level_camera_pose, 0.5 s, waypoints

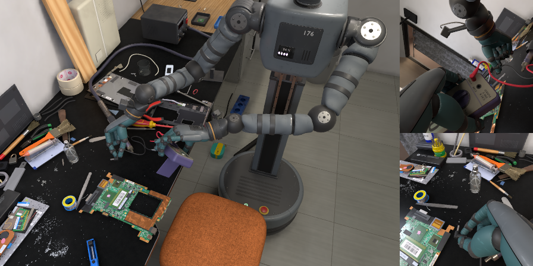R -266 842 675, 3 78 -62, -95 22 24, 0, tips 15 38 124, 16 55 125, 7 45 63, -10 42 57, -22 41 51. L -90 790 636, -60 70 -39, 78 63 -6, 57, tips 20 -8 126, 23 -87 128, 3 -72 130, -12 -74 122, -38 -123 85. Camera 907, 1 74 67, 100 -1 0
R434711419503578438405522524000t500500500i500500500m500500500r500500500l500500500 L477697409440570461578563494057t500500500i500500500m500500500r500500500l500500500

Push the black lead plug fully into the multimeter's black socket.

R449703420527559424412548505000t501512496i502489496m500499500r500501500l500501500 L477697409440570461578563494042t500475498i499511501m501508498r500503500
